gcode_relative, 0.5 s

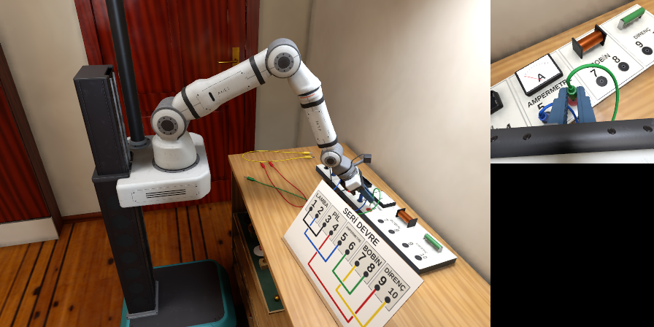R 730 -185 88, 66 -27 -71, -38 -93 0, 12. Base. Camera 85 -1037 817, 18 83 -53, 98 -20 2

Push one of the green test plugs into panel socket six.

G91 G1 X1.7 Y-1.0 Z-7.7 A0.0 B0.0 C0.0 S0.0
